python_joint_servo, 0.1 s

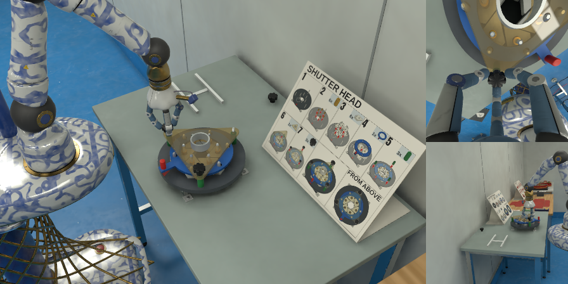R joints -34 12 -41 127 11 44 139, 401 -22 120, 0 -1 -100, -89 -46 0, 32, tips 0 -24 147, 21 12 147, -21 11 148. Torso joints 534. Base. Camera 278 -1025 994, 18 70 -69, 96 -29 -4
arm.servo_j([-0.591, 0.210, -0.708, 2.219, 0.190, 0.766, 2.423])
arm.gripper.move(0.032)
arm.move_thumb(0.000, -0.024, 0.147)
arm.move_index(0.021, 0.012, 0.147)
arm.move_middle(-0.021, 0.011, 0.148)
torso.move(0.534)
base.move(0.000, 0.000, 0.000)

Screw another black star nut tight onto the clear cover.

arm.servo_j([-0.503, 0.195, -0.613, 2.221, 0.160, 0.761, 1.926])
arm.gripper.move(0.043)
arm.move_thumb(0.000, -0.031, 0.147)
arm.move_index(0.026, 0.015, 0.147)
arm.move_middle(-0.026, 0.015, 0.147)
